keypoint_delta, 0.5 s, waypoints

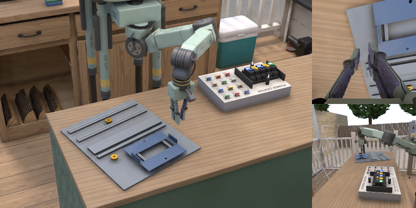R 105 1033 1433, 0 100 0, -89 0 -46, 17. Base. Camera 2005, 1 56 83, 100 -2 0

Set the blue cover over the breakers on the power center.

R478536462497500506505500494 B500500500
